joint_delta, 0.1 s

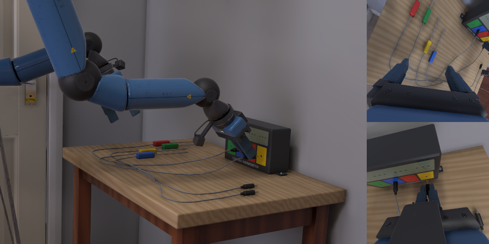R joints 8 14 77 6 -49 -9, 667 -284 59, 67 -2 -74, -2 -100 0, 10. L joints -25 -6 118 2 -85 -139, 451 34 123, 41 -22 -88, 20 -92 33, 94. Torso joints 794. Base. Camera -309 -1465 384, 54 83 -16, 84 -54 5

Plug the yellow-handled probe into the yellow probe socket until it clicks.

R499517478500506500490 B500500500
